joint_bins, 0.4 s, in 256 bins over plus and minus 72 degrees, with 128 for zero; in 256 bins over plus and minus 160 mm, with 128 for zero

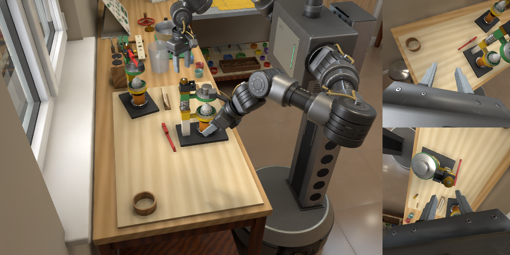R joints 134 -7 -128 82 -52 48 -125, 540 -8 343, 2 0 -100, 82 58 1, 44. L joints 119 68 -107 131 -56 -2 -62, 496 304 283, 48 -38 -79, -61 -79 1, 44. Torso joints 720. Base. Camera 701 1213 1046, -12 -76 -63, -99 17 -2

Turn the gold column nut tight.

123 124 127 127 133 125 120 103 123 145 128 117 124 135 102 102 128 128 128 128
